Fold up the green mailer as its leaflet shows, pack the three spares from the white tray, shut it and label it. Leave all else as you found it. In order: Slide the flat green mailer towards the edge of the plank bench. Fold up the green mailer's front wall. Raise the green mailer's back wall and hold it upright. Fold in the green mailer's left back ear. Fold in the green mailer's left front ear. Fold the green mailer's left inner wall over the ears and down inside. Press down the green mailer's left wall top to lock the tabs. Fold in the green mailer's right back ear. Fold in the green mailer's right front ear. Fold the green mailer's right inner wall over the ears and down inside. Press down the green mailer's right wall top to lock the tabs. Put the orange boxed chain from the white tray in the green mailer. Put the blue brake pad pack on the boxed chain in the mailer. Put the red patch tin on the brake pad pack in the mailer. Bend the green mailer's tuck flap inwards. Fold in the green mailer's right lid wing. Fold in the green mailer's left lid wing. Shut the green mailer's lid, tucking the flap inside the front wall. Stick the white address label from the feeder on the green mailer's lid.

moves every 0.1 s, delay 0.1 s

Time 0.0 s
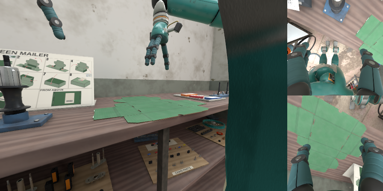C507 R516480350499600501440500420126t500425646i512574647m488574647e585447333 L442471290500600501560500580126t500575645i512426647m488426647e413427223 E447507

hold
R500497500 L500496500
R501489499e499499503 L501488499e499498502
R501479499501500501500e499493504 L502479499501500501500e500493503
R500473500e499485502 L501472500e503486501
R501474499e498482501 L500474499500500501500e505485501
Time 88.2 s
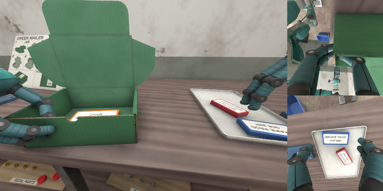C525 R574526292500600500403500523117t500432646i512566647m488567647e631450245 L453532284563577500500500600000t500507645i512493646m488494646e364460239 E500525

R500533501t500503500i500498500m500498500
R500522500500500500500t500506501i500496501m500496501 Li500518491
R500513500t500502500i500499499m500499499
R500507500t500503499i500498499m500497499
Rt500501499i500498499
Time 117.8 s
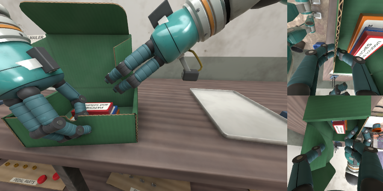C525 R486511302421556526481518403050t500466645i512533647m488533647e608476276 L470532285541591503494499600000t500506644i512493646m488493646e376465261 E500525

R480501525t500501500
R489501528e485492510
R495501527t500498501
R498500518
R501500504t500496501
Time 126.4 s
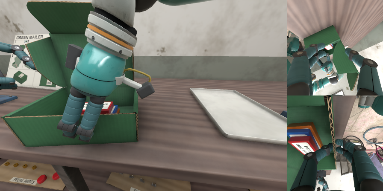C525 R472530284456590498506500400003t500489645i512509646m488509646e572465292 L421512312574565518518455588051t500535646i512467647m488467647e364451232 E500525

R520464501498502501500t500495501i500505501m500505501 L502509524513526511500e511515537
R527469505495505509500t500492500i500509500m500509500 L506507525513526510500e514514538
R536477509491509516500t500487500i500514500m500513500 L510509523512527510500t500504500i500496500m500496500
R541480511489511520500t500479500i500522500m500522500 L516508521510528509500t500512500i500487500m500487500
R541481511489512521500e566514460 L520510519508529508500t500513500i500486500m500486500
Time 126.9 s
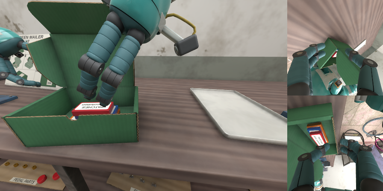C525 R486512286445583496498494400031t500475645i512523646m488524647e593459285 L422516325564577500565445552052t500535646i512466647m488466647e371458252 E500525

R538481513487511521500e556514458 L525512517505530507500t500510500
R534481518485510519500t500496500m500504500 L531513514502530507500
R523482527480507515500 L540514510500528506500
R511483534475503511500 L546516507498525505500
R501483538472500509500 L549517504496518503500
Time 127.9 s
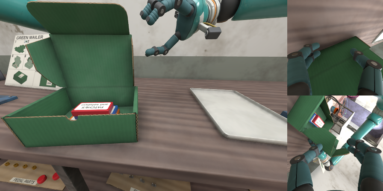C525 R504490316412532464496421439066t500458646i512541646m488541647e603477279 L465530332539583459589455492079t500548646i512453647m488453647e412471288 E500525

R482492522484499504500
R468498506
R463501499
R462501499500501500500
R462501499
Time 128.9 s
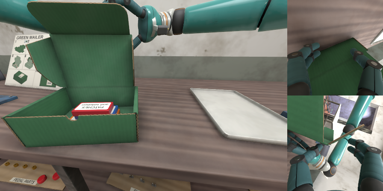C525 R478486325411516457502408461066t500458646i512541646m488541647e575480290 L467531332539582458589454492079t500548646i512453647m488453647e414472289 E500525

hold
hold
R500500499
hold
hold
hold
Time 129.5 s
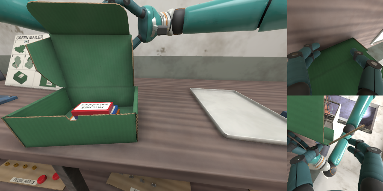C525 R478486325411517457502408461066t500458646i512541646m488541647e575480290 L467531332539582458589454492079t500548646i512453647m488453647e414472289 E500525

R500503485512499500500t500503500i500498500m500498500 L500500495e494495498
R501507471522499501500t500506500i500495500m500495500 L501501490500499500500
R502507471523499502500t500502500i500498500m500498500 L502501488
R502507477520500501500 L502502489
R501506480518500501500t500498500m500501500 L501502494
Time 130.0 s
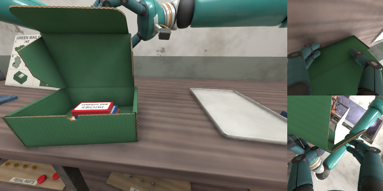C525 R478489315411527462504423437060t500462646i512539646m488538647e585480288 L468531328539582459589454493079t500548646i512453647m488453647e410471288 E500525

R501506481518500501500
R501507482518500501500 L500500500
R501509483518499501500
R501510483518499501500
R501511484519500500500
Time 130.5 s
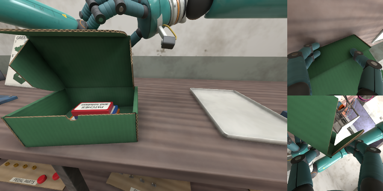C525 R479493305411536473505449414062t500460646i512539646m488539647e595479284 L468532327539582459589454493079t500548646i512453647m488453647e408471287 E500525

R501514484522500501500
R501517485524500501500
R501520490522500501500i500499501
R501520497518500501500
R500521502511500501500
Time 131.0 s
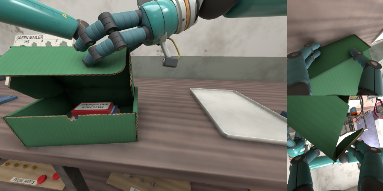C525 R479502298410542490505487401063t500460646i512541647m488539647e602478280 L468532327539582459589454493079t500548646i512453647m488453647e408471287 E500525

R500520504506500500500i500496500
R500519503504500500500i500495500
R500518502505500500500i500493500
R500516500507500500500i500492499
R500514498509500500500
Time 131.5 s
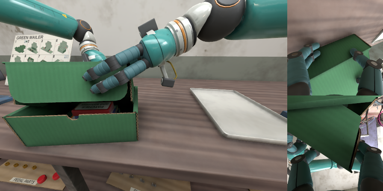C525 R479510299410542494506498400064t500460646i512543647m488539647e603482278 L468532327539582459589454493079t500548646i512453647m488453647e408471287 E500525

R501514495510501500500i500491499
R501512494510501500500i500491499
R501508496507500500500
Rt500504500i500497500m500498500
Rt500509499i500497500m500495499
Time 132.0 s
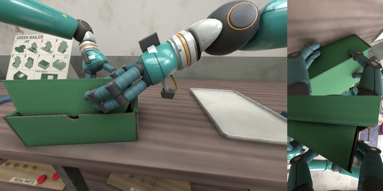C525 R479516296409542501506516401066t500457646i512540647m488539647e604481278 L468532327539582459589454493079t500548646i512453647m488453647e408471287 E500525

Rt500513499i500494500m500493499
Ri500492499
R500501500499500498500t500508499m500496500
R501502491499496493500t500505500i500494500m500497500
R501502482498493486500t500504500i500496500m500499500
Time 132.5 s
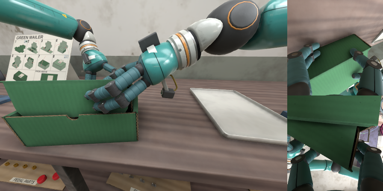C525 R479516295410544501507516402061t500460646i512541647m488536646e604481278 L468532327539582459589454493079t500548646i512453647m488453647e408471287 E500525

R499505483492499482500t500502500i500499500m500501500
R496509489486507481500t500504500i500499500m500499500
R496511495488509484500t500499500i500501500m500504500
R497510498493507489500
R499506499496503494500
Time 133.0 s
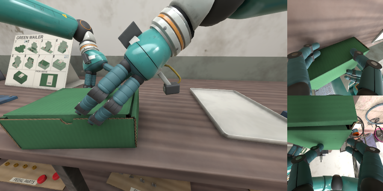C525 R479521289426567496505499400059t500461646i512538647m488536646e596469284 L468532327539582459589454493079t500548646i512453647m488453647e409471287 E500525

R500500500499501498500t500504500i500496500m500495500 L500496501t500495500i500503500m500504500
R503486501501499499500t500505500i500495500m500495500 L497480504t500488500i500511500m500512500
R506471502503497498500t500505500i500495500m500495500 L492463506501499500500t500488500i500511500m500512500
R515468505509493496500t500505500i500495500m500495500 L486456501503495499500t500489500i500512500m500512500
R524476506513489494500t500505500i500495500m500495500e515474490 L480458493506491498500t500489500i500512500m500512500
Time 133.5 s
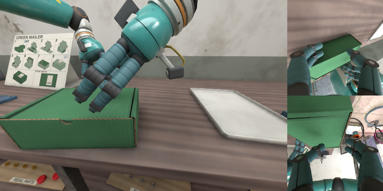C525 R481513289430571497506501400052t500465646i512534647m488533647e595464284 L465521328540583460589454494058t500538646i512462647m488463647e407466287 E500525

R529481507516487493500t500505500i500495500m500495500 L474464485509487497500t500488500i500512500m500512500
R530484507517486492500t500505500i500495500m500495500 L470469477512484496500t500489500i500512500m500511500
R531486507517486492500t500506500i500495500m500495500 L468474472513482495500t500493498i500506499m500505499
R531485507517486492500t500506500i500495500m500495500 L468475471513481494500t500497500i500503500m500503500
R531485507517486492500t500506500i500495500m500495500 L469476470513481495500t500494498i500505498m500504499
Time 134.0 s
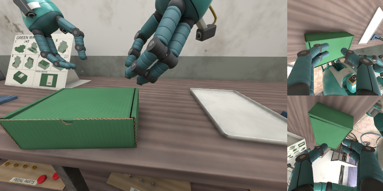C525 R497504293441580504532528410037t500473646i512527647m488526647e604453278 L450503319553584492585448509029t500523645i512477647m488477646e380454265 E500525

R530485508517486492500t500506500i500495500m500495500 L469476470513481495500t500488496i500510497m500509497
R530485508517486492500t500506500i500495500m500495500 L468476471513481495500t500498500i500502500m500501500
R529486506516487493500t500506500i500495500m500495500 L470478473512483495500t500504502i500498501
R518492504510492496500t500506500i500495500m500495500 L482486483508490497500
Rt500506500i500495500m500495500 Lt500504501
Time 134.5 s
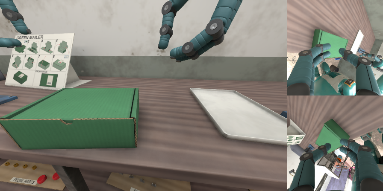C525 R514496297450585517557547433020t500482646i512520647m488519647e614446268 L434490304557576531574436522022t500520645i512480646m488480646e364443225 E500525

R500501502t500506500i500495500m500495500
Rt500506500i500495500m500495500
Rt500506500i500495500m500495500 L500499500500500500500
Rt500506500i500494500m500495500 L500499499
R500500499t500505500i500494500m500495500
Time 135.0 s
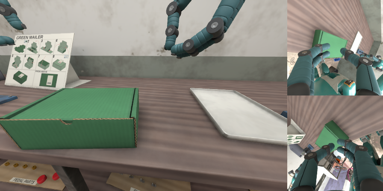C525 R514496297450585517558547434004t500491646i512512647m488511647e615446267 L434490304557576532574436522026t500522645i512479646m488479646e364441221 E500525

R500500499i500494500m500495500
Ri500494500m500495500
Rt500506497i500495498m500496498
Rt500512494i500491496m500491496
Rt500517491i500488494m500488494
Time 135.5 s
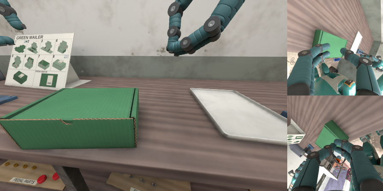C525 R514496297450585517558547433000t500496645i512505646m488505646e615446267 L434490304557576532574436522026t500522645i512479646m488479646e364441220 E500525

Rt500513493i500490495m500490495
Rt500505497i500496498m500496498 B500501500
Rt500499500i500501500m500501500 B499503500
R499500500 B498506501
B496509501
Rm500499500 B495512501
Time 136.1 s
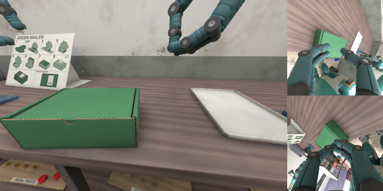C525 R514496297450585517558547433000t500497644i512505646m488506646e615446267 L434490304556576532574436522026t500522645i512479646m488479646e364441220 E500525

Ri500499500 B495515502
B494517502
Ri500498499 B492520502
B491523503
B491525503
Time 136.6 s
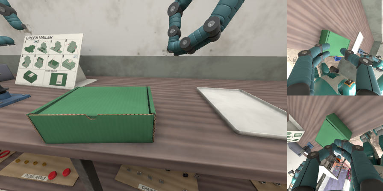C525 R514496297450585517558547433000t500497644i512505646m488506646e615446266 L434490304556576532574436522026t500522645i512479646m488479646e364441220 E500525

Rt500502500 B490528503
B489530503
B488531504
B488533504
Rt500501499 B487535504
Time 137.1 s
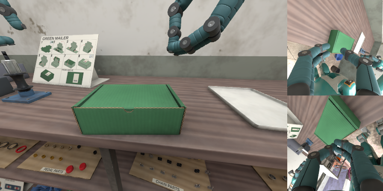C525 R514496297450585517558547433000t500497645i512505646m488506646e615446267 L434490304556576532574436522026t500522645i512479646m488479646e364441220 E500525

B487536504
B486537504
Rm500498499 B486538504
B486539505
B485539505
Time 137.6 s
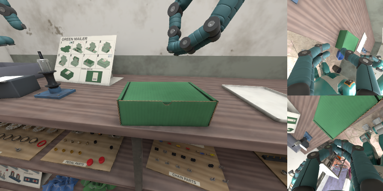C525 R514496297450585517558547433000t500497645i512505646m488506646e615446267 L434490304556576532574436522026t500522645i512479646m488479646e364441220 E500525

B485539505
B486539504
B486538504
B486538504
B486537505
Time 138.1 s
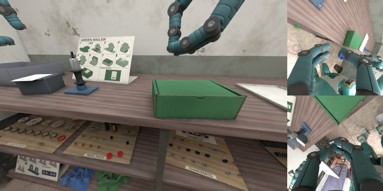C525 R514496297450585517558547433000t500497645i512505646m488505646e615446267 L434490304557576532574436522026t500522645i512479646m488479646e364441220 E500525

B486536504
B487535504
B488534504
B488532504
B489530503
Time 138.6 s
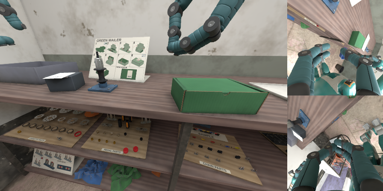C525 R514496297450585517558547433000t500497645i512505646m488505646e615446267 L434490304557576532574436522026t500522645i512479646m488479646e364441221 E500525

B490528503
L501500500 B490525503
B491523503
B492521502
B494518502
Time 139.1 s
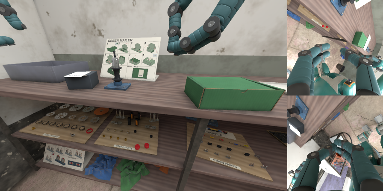C525 R514496297450585517558547433000t500497645i512505646m488505646e615446267 L434490304557576532574436522026t500522645i512479646m488479646e364441221 E500525

B495515502
B496512502
B496509501
B497506500
B499503500
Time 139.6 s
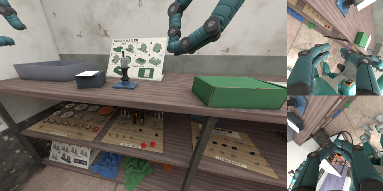C525 R514496297450585517558547433000t500497645i512505646m488505646e615446267 L434490304557576532574436522026t500522645i512479646m488479646e364441220 E500525

hold
hold
hold
hold
hold
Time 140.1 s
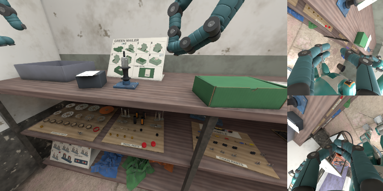C525 R514496297450585517558547433000t500497645i512505646m488505646e615446267 L434490304556576532574436522026t500522645i512479646m488479646e364441220 E500525

hold
hold
hold
L501500501499499499500
L503501503497496497500
L506501506496494495500
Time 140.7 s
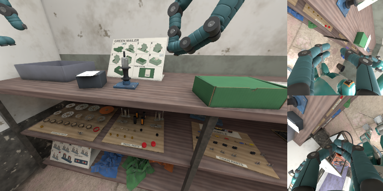C525 R514496297450585517558547433000t500497645i512505646m488505646e615446267 L434490304557576532573435524026t500522645i512479646m488479646e364442221 E500525

L508501508494491493500
L509502509491489490500
L511503511489487488500
L513503513488484486500
L515503515486482484500e500512516
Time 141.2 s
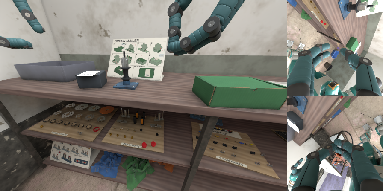C525 R514496297450585517558547433000t500497645i512505646m488505646e615446267 L440491309564570532553430548026t500522645i512479646m488479646e364443226 E500525

L516504516483481482500e499516516
L516505517481479479500e500516516
L515504519479478477500e500519516
L514504520477477476500e499520515
L512506521474476474500e500523513
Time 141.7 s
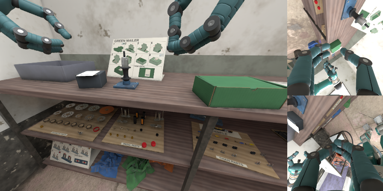C525 R514496297450585517558547433000t500497645i512505646m488505646e615446267 L448493319575556537502443582026t500522645i512479646m488479646e364451234 E500525

L509506521473476472500e500527511
L505507522472476470500e499529507
L502510522471476469500e500531506
L497510522470476469500e501531504
L492510522470477468500e500531499
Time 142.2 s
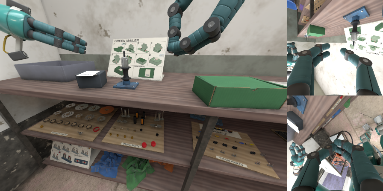C525 R514496297450585517558547433000t500497645i512505646m488505646e615446267 L452497331581534548447507584026t500522645i512479646m488479646e364467240 E500525

L488513520471477467500e501532497
L484515519472478468500e501532495
L480515518474479468500e502530493
L477517516475480469500e502528491
L476517513478482471500e502525489
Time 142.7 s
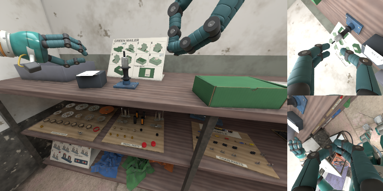C525 R514496297450585517558547433000t500497645i512505646m488505646e615446267 L443503342572517567448577537026t500522645i512479646m488479646e365484239 E500525

L475520510480483473500e502524489
L475517509483485475500e502521489
L477517506485487478500e503518490
L480514504488488482500e502514490
L483512503491490486500
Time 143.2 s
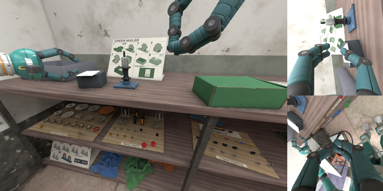C525 R514496297450585517558547433000t500497645i512505646m488505646e615446267 L429513348558512581486599496026t500522645i512479646m488479646e366496233 E500525

L487511502493493489500
L492505501496496493500
L496503500498498497500
hold
hold
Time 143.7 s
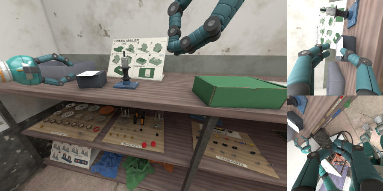C525 R514496297450585517558547433000t500497645i512505646m488505646e615446267 L424517349551511585501599486026t500522645i512479646m488479646e366499230 E500525

hold
hold
L501500500
hold
L501500500
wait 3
L509515510506500500500
L517528520511501501500t500496500i500503500m500503500
L513523521508500500500t500495500i500504500m500504500
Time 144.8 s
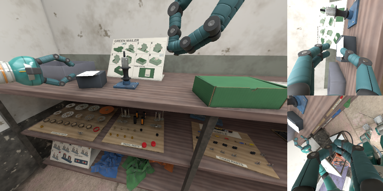C525 R514496297450585517558547433000t500497645i512505646m488505646e615446267 L426519350552508585501599490026t500522645i512479646m488479646e369505231 E500525

L504508518503500500500
L499502515t500495500i500504500m500504500
L498502514t500495500i500504500m500504500
L499501509t500495500i500504500m500504500
Lt500495500i500504500m500504500
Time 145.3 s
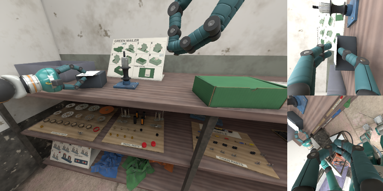C525 R514496297450585517558547433000t500497645i512505646m488505646e615446267 L429525360552502585500600497014t500515645i512484646m488484646e379517238 E500525

Lt500495500i500504500m500504500
Lt500495500i500504500m500504500
Lt500495500i500504500m500504500
Lt500496500i500504500m500504500
Li500504500m500504500
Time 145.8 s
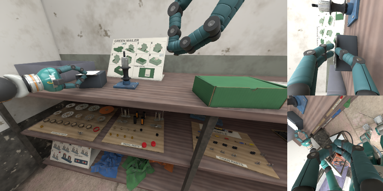C525 R514496297450585517558547433000t500497645i512505646m488505646e615446267 L429525361552503585500600497001t500508645i512490646m488490646e380517238 E500525

Li500499500m500502500
L500496500t500496498i500503499m500502499
L500492500t500492496i500506498m500505498
L500485499t500489494i500508496m500507496
L500477498
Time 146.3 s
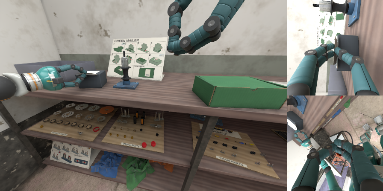C525 R514496297450585517558547433000t500497645i512505646m488505646e615446267 L429523361552503585501600497000t500506646i512491647m488492646e379515239 E500525

L500467496t500489495i500508497m500507497
L501460495
L501456495
L501454493
L504460483
